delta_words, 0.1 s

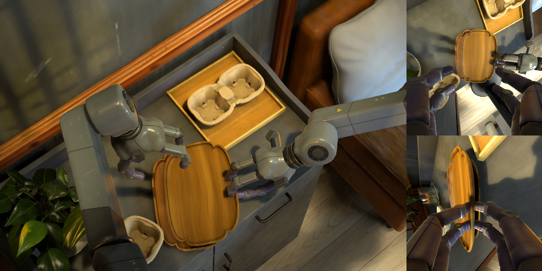R 80 1575 692, -72 68 -11, 68 73 10, 0, tips 22 -11 175, 22 7 175, -22 6 174, -22 -12 175. L -99 1373 665, 29 96 4, 95 -29 14, 86, tips 22 53 176, 22 -52 176, -22 -52 176, -22 52 176. Camera 2431, 0 88 47, 100 0 0

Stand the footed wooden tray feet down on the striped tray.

R left 2 down 1 near 1 tipnear 1 tipleft 2t500525486i500466478m500467480r500535479 L down 7 near 1 close 1i500500500m500500500r500500500
